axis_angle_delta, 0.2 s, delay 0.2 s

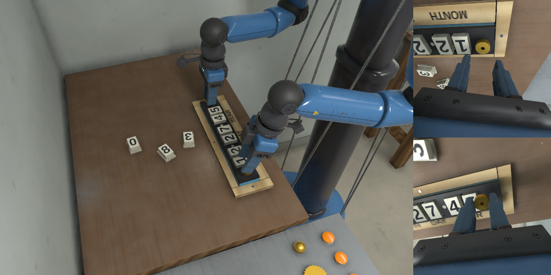R 313 -154 73, 6 1 -100, -13 -99 -2, 26. L 334 125 88, 28 -10 -95, 32 95 0, 40. Base. Camera 640 577 782, -26 -61 -75, -92 40 0

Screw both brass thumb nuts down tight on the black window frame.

right position: -1.1 -1.4 -0.9; rotation: -0.21 0.54 0.81 5.3; gripper: 1.7
left position: 0.0 0.0 0.0
base: 0.0 0.0 0.0
